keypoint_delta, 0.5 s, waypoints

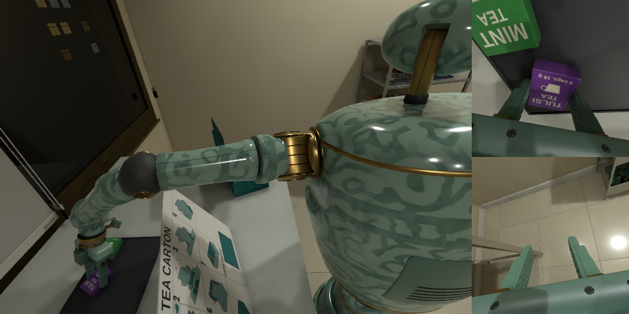R 520 501 837, -15 75 64, 98 18 1, 50. L -492 603 356, -18 93 -33, 88 0 -47, 55. Base. Camera 631, -7 54 84, 99 13 0

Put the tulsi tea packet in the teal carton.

R500500500 L505453510496500503504500498 B500500500
